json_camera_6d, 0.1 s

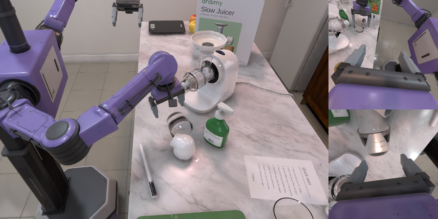R 15 -7 876, 10 59 80, -89 41 -19, 94. L -153 -358 985, -1 96 -28, -100 -3 -4, 94. Camera 1698, 1 -74 -67
{"right": {"position": [0.015, -0.007, 0.876], "rotation": [0.440, 0.696, -0.568, -0.893, 0.407, -0.193], "gripper": 0.094}, "left": {"position": [-0.153, -0.358, 0.985], "rotation": [0.047, -0.282, -0.958, -0.999, -0.025, -0.041], "gripper": 0.094}}

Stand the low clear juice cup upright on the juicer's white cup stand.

{"right": {"position": [0.038, 0.003, 0.854], "rotation": [0.353, 0.793, -0.496, -0.936, 0.306, -0.177], "gripper": 0.094}, "left": {"position": [-0.153, -0.358, 0.985], "rotation": [0.046, -0.282, -0.958, -0.999, -0.026, -0.040], "gripper": 0.094}}
